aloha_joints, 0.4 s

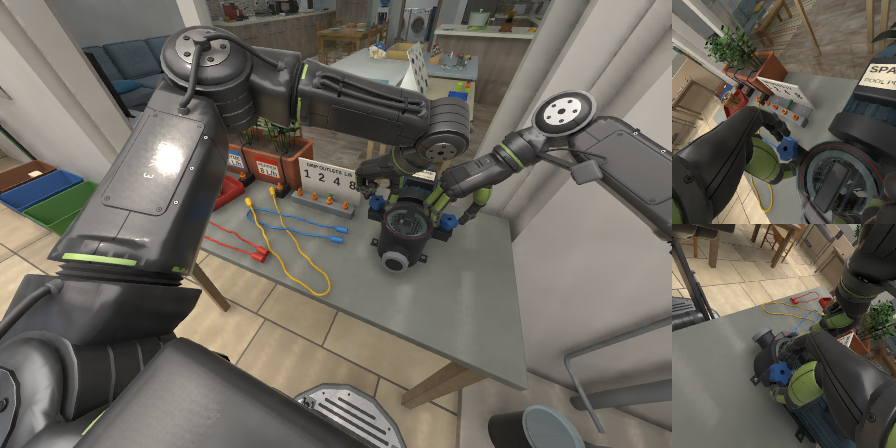R joints 91 24 -77 71 120 -88 -63, 496 -48 150, -1 -1 -100, -39 92 0, 40, tips 15 19 124, 23 74 125, 6 75 126, -10 40 66, -21 39 60. L joints 117 16 -110 94 88 -102 131, 498 107 152, -1 -1 -100, -49 -87 1, 40, tips 15 -19 124, 24 -74 125, 7 -74 126, -10 -40 66, -22 -39 60. Torso joints 312. Base. Head 24 46. Camera 97 32 481, 63 28 -72, 41 -91 0
[2.040, 0.286, -1.914, 1.649, 1.537, -1.786, 2.294, 0.42, 0.015, -0.019, 0.124, 0.024, -0.074, 0.125, 0.007, -0.074, 0.126, -0.010, -0.040, 0.066, -0.022, -0.039, 0.060, 1.592, 0.417, -1.337, 1.233, 2.092, -1.529, -1.101, 0.42, 0.015, 0.019, 0.124, 0.023, 0.074, 0.125, 0.006, 0.075, 0.126, -0.010, 0.040, 0.066, -0.021, 0.039, 0.060, 0.312, 0.000, 0.000, 0.000, 0.420, 0.803]

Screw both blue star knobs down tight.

[2.069, 0.249, -1.959, 1.601, 1.609, -1.790, 2.358, 0.15, 0.016, -0.035, 0.121, 0.023, -0.066, 0.125, 0.006, -0.064, 0.123, -0.010, -0.040, 0.064, -0.021, -0.039, 0.059, 1.585, 0.381, -1.309, 1.182, 2.086, -1.607, -1.192, 0.16, 0.016, 0.036, 0.121, 0.023, 0.065, 0.124, 0.006, 0.065, 0.123, -0.010, 0.040, 0.064, -0.021, 0.039, 0.058, 0.310, 0.000, 0.000, 0.000, 0.420, 0.803]
